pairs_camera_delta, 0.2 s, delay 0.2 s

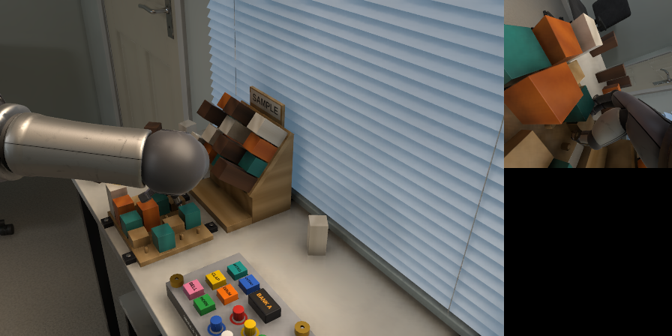R -180 74 1126, 21 75 62, -55 -44 71, 30, tips 11 17 104, 20 59 105, 5 59 105, -8 36 47. Base. Camera 1390, 0 -86 -51

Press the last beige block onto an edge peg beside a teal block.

position x=+1 y=-2 z=-2 rotation rx=-0.6 ry=-0.1 rz=+0.2 grip=-15 thumb thumb_x=+5 thumb_y=+37 thumb_z=-15 index index_x=-2 index_y=-18 index_z=-5 middle middle_x=-1 middle_y=-19 middle_z=-8 ring ring_x=+0 ring_y=+0 ring_z=+0 | base forward=+0 left=+0 turn_left=+0.0
